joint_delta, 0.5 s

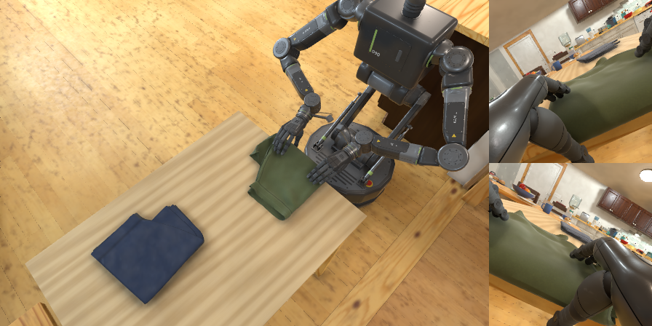R joints 41 35 -73 108 -31 -57 95, 531 -66 765, 60 21 -77, 79 0 61, 96, tips 15 -12 123, 21 101 126, 4 106 126, -13 107 122, -28 104 102. L joints 57 40 -93 108 -30 -63 110, 534 89 763, 60 -21 -77, -79 0 -61, 96, tips 15 12 123, 21 -105 125, 4 -106 125, -12 -106 121, -28 -104 102. Torso joints 232. Base. Camera 1221 409 1965, -36 -39 -85, -73 69 -1

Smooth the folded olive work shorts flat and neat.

R491490502471481519515500t500500500i500504498m500499500r500500499l500500500 L491492500475487513513500t500500501i500500500m500501500r500500500l500500500 B500500500
